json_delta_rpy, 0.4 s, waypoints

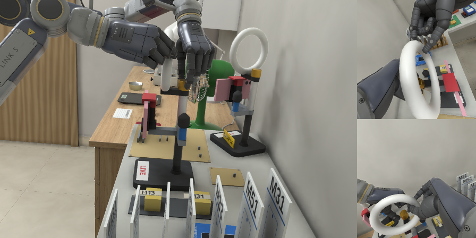R 582 28 331, 46 73 -50, 89 -41 22, 8, tips 15 30 124, 15 61 125, 7 45 63, -10 43 56, -22 42 51. L 613 101 261, -6 -4 -100, -56 83 0, 18, tips 11 -24 124, 18 -70 125, 6 -45 69, -10 -42 61, -22 -41 55. Camera 734 -658 453, -15 92 -35, 98 20 9

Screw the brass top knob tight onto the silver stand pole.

{"right": {"position": {"x": 0.2, "y": 0.1, "z": 0.1}, "rotation": {"roll": 0.0, "pitch": -0.1, "yaw": 0.0}, "grip": 0.00, "thumb": {"thumb_x": 1.2, "thumb_y": 12.2, "thumb_z": -3.3}, "index": {"index_x": 2.0, "index_y": -11.9, "index_z": -4.0}, "middle": {"middle_x": 0.0, "middle_y": 0.1, "middle_z": 0.0}, "ring": {"ring_x": -0.1, "ring_y": 0.3, "ring_z": -0.3}, "little": {"little_x": 0.5, "little_y": -0.4, "little_z": -0.3}}, "left": {"position": {"x": 0.3, "y": 0.1, "z": -0.4}, "grip": 0.23, "thumb": {"thumb_x": 3.8, "thumb_y": 2.9, "thumb_z": 0.1}, "index": {"index_x": -2.0, "index_y": -2.7, "index_z": 0.2}, "middle": {"middle_x": 0.0, "middle_y": 1.0, "middle_z": 4.5}, "ring": {"ring_x": 0.0, "ring_y": 0.0, "ring_z": 2.0}, "little": {"little_x": 1.0, "little_y": 2.0, "little_z": 4.0}}}
